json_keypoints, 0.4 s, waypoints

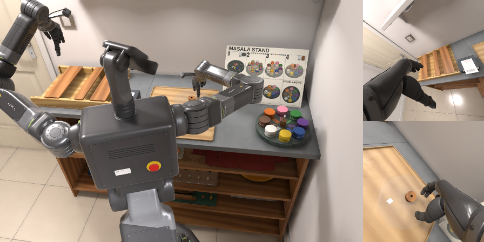R 555 -360 74, -3 0 -100, 100 -5 -3, 50, tips 15 14 125, 24 79 126, 6 79 125, -10 40 66, -21 39 59. L 495 243 465, 0 0 -100, -100 2 0, 96, tips 15 12 123, 21 -106 124, 4 -106 125, -13 -107 122, -28 -104 102. Base. Camera -759 -54 1053, 74 -12 -66, -20 -98 -5
{"right": {"points": [558.7, -360.5, 193.9, 519.9, -358.2, 75.1, 589.9, -361.8, 72.8], "thumb": [15.3, 14.1, 124.5], "index": [23.6, 79.0, 125.6], "middle": [6.3, 79.4, 125.0], "ring": [-9.9, 40.3, 66.0], "little": [-21.0, 39.5, 59.3]}, "left": {"points": [494.8, 242.6, 584.6, 437.2, 243.7, 464.4, 553.2, 241.4, 464.8], "thumb": [15.1, 12.0, 123.1], "index": [21.1, -105.7, 124.2], "middle": [4.0, -106.2, 125.3], "ring": [-12.5, -106.9, 121.5], "little": [-28.1, -104.4, 102.2]}, "base": [0.0, 0.0, 0.000]}

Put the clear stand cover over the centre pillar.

{"right": {"points": [580.4, -334.5, 172.3, 542.4, -333.8, 53.2, 612.5, -335.0, 51.5], "thumb": [15.4, 13.3, 124.5], "index": [23.6, 79.1, 125.6], "ring": [-9.9, 40.4, 66.2], "little": [-21.5, 39.4, 58.6]}, "left": {"points": [493.7, 242.8, 585.1, 436.3, 243.9, 464.8, 552.3, 241.6, 465.4]}, "base": [-0.1, 0.0, 0.000]}
